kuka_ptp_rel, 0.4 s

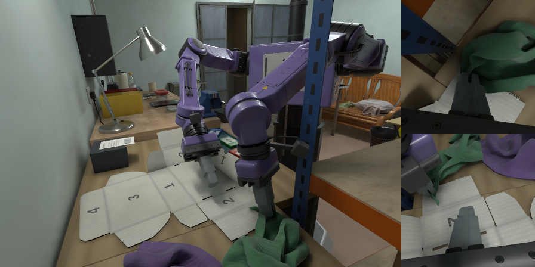R joints 106 13 42 73 18 -15 105, 668 17 59, 42 67 -62, 84 -54 0, 0. L joints 106 -9 16 45 -7 -80 -44, 647 148 24, 1 24 -97, 100 -4 0, 3. Torso joints 727. Base. Camera 1021 290 340, -72 -61 -33, -63 77 -6

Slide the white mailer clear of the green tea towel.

R: PTP_REL {A1 0.58, A2 2.00, A3 -0.30, A4 1.56, A5 -0.01, A6 0.44, A7 -0.78}
R: GRIP(0.1)
L: PTP_REL {A1 -2.04, A2 -1.57, A3 0.44, A4 -3.99, A5 0.67, A6 -2.35, A7 0.05}
L: GRIP(5.2)
SET_base({forward 0.0, left 0.0, turn_left 0.21})
